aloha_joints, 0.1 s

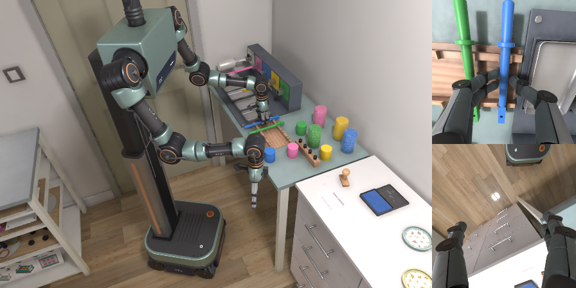R joints 17 1 86 1 -103 -90, 508 -246 989, 0 0 -100, 0 100 0, 126, tips 0 -75 146, 12 74 147, -12 74 147. L joints 10 13 73 13 -83 -61, 463 338 874, 0 0 -100, -53 84 0, 17, tips 0 17 145, 12 -16 147, -12 -18 146. Torso joints 931. Base. Camera 630 -1058 1976, -23 71 -66, 97 22 -10
[0.170, 0.228, 1.272, 0.226, -1.450, -1.073, 0.13, 0.000, 0.017, 0.145, 0.012, -0.016, 0.147, -0.012, -0.018, 0.146, 0.295, 0.024, 1.503, 0.024, -1.798, -1.572, 1.00, 0.000, -0.075, 0.146, 0.012, 0.074, 0.147, -0.012, 0.074, 0.147, 0.931, 0.000, 0.000, 0.000]

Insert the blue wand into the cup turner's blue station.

[0.167, 0.227, 1.274, 0.225, -1.447, -1.072, 0.07, 0.000, 0.012, 0.145, 0.012, -0.011, 0.147, -0.012, -0.014, 0.146, 0.294, 0.024, 1.504, 0.024, -1.798, -1.572, 1.00, 0.000, -0.075, 0.146, 0.012, 0.074, 0.147, -0.012, 0.074, 0.147, 0.931, 0.000, 0.000, 0.000]
